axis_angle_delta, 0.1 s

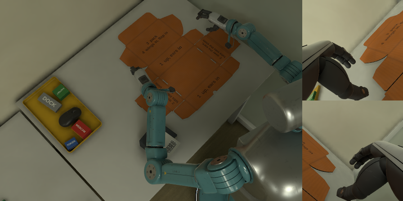R 762 -162 836, 56 23 -79, 73 31 61, 60, tips 15 9 124, 21 84 125, 4 85 125. L 649 249 830, 38 1 -92, -92 -3 -38, 61, tips 15 -9 124, 21 -85 125, 4 -85 125. Base. Camera 11 535 2180, 36 -19 -92, -49 -87 -1

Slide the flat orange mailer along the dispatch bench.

right position: -0.1 0.0 -0.1; rotation: -0.22 0.91 0.34 0.1; gripper: 6.0; thumb: 0.0 -0.1 0.0; index: 0.0 0.0 0.0; middle: 0.0 0.0 0.0
left position: 0.0 0.1 -0.2; rotation: 0.34 0.56 0.75 0.1; gripper: 6.1; thumb: 0.0 0.0 0.0; index: 0.0 0.0 0.0; middle: 0.0 0.1 0.0
base: 0.0 0.0 0.0
